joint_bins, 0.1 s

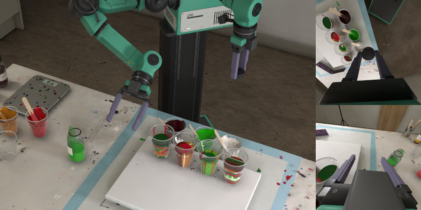R joints 7 99 -53 137 -5 -78 125, 423 -421 154, 63 -61 -47, -69 -72 0, 80. L joints 126 -1 -107 69 129 -89 95, 475 -58 310, 0 0 -100, -52 86 0, 39. Torso joints 704. Camera 1638 -747 1264, -72 26 -64, 33 94 2

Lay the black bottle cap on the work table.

130 138 126 133 122 142 130 255 126 128 127 130 126 131 116 94 128
